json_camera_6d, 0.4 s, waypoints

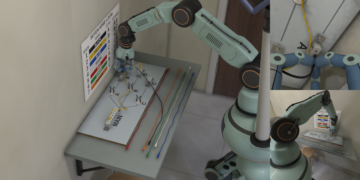R -63 -102 2092, -13 76 63, -93 -31 18, 3, tips 0 -10 132, 6 4 131, -8 6 133. Base. Camera 1254, 2 -79 -61
{"arm": {"position": [-0.063, -0.102, 2.092], "rotation": [-0.335, 0.568, -0.752, -0.934, -0.307, 0.185], "gripper": 0.003, "thumb": [0.000, -0.010, 0.132], "index": [0.006, 0.004, 0.131], "middle": [-0.008, 0.006, 0.133]}, "base": [0.000, 0.000, 0.000]}

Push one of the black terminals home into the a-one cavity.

{"arm": {"position": [-0.070, -0.098, 2.092], "rotation": [-0.335, 0.568, -0.752, -0.933, -0.308, 0.184], "gripper": 0.000, "thumb": [0.000, -0.005, 0.129], "index": [0.003, 0.002, 0.128], "middle": [-0.002, 0.002, 0.128]}, "base": [0.000, 0.000, 0.000]}
